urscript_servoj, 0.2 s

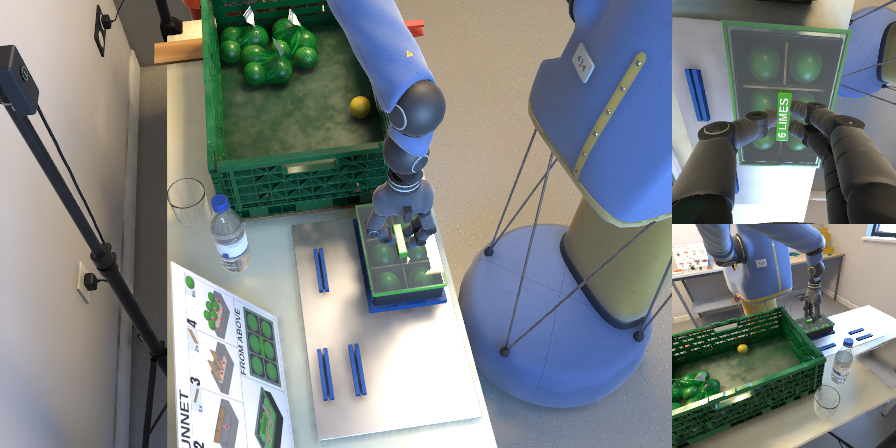R joints 114 16 -113 126 -64 10 30, 541 33 97, -1 -1 -100, -98 21 1, 12, tips 0 -19 176, 15 15 178, -15 15 178. Torso joints 561. Camera 881 712 1250, -17 -54 -83, -94 34 -3
servoj([1.9834, 0.2720, -1.9646, 2.2015, -1.1243, 0.1749, 0.5258])
rq_move(236)
set_thumb([0.000, -0.019, 0.176])
set_index([0.015, 0.015, 0.178])
set_middle([-0.015, 0.015, 0.178])
set_torso([0.561])

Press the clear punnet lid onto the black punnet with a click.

servoj([1.9711, 0.2689, -1.9706, 2.1992, -1.1222, 0.1596, 0.5249])
rq_move(255)
set_thumb([0.000, 0.008, 0.162])
set_index([0.015, -0.007, 0.168])
set_middle([-0.015, -0.005, 0.168])
